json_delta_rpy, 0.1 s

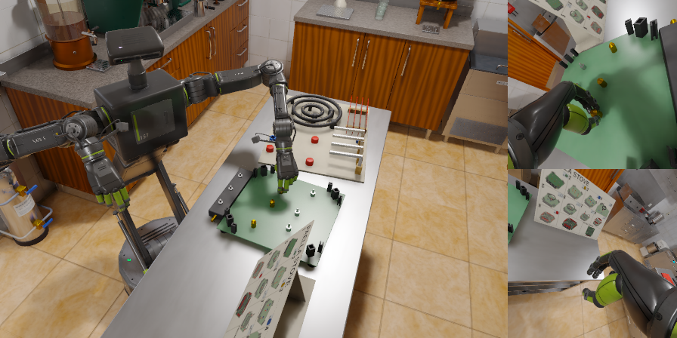R 440 -288 1166, 0 0 -100, 100 0 0, 28, tips 16 25 124, 24 69 125, 7 69 125, -10 41 66, -22 39 60. L 515 275 950, 0 1 -100, -86 50 0, 8, tips 15 -34 124, 24 -57 125, 6 -58 125, -10 -42 56, -22 -42 51. Base. Camera 1246 -494 1948, -57 49 -65, 63 77 3

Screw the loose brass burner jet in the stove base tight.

{"left": {"position": {"x": -0.2, "y": 1.1, "z": -0.1}, "rotation": {"roll": 0.0, "pitch": 0.4, "yaw": -7.2}, "grip": 0.00}}
